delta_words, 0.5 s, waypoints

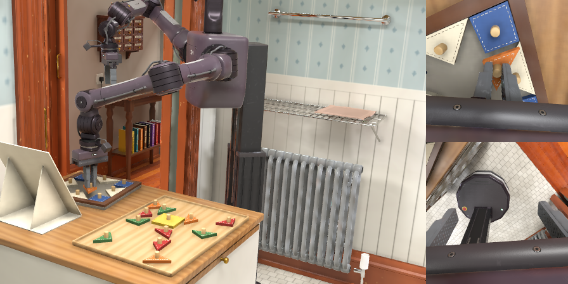R -392 344 2188, 4 100 -2, -36 4 93, 110. L -382 622 1762, 0 100 0, -72 0 -69, 11. Base. Camera 682, 1 25 97, 100 -5 0

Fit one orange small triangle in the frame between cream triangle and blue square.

R right 0 L down 22 near 2 tipaway 0 close 11 B500500500
